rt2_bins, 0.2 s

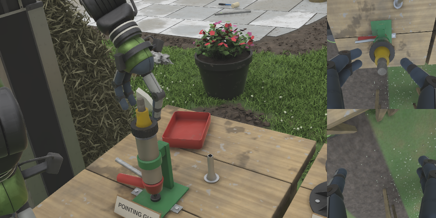R 611 -400 225, 8 -2 -100, 98 -20 8, 126, tips 0 -75 146, 12 74 147, -12 74 147. L 519 -53 263, -1 1 -100, 100 -8 -1, 70, tips 0 44 145, 12 -43 146, -12 -43 146. Camera 1039 -525 640, -61 63 -48, 75 65 -11

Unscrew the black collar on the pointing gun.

0 128 128 128 128 128 128 0 128 128 128 128 128 128 128 128 128 129 128 115 129 127 100 114 128 128 128 128 128 128 128 128 128
